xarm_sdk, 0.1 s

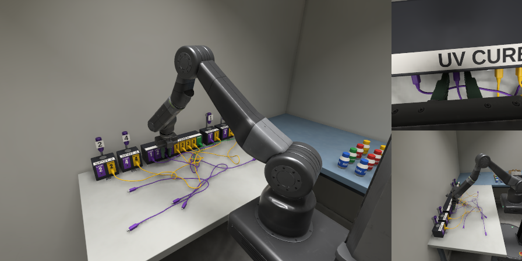R 689 112 43, 20 0 -98, 1 -100 0, 27. Base. Camera -173 452 585, 78 -48 -40, -53 -85 -2
arm.set_servo_cartesian([688.6, 112.5, 43.4, -179.9, -11.7, 0.4])
arm.set_gripper_position(207)
base.move(0.0, 0.0, 0.0)

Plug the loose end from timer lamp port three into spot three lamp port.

arm.set_servo_cartesian([688.2, 112.6, 46.2, -179.9, -11.5, 0.3])
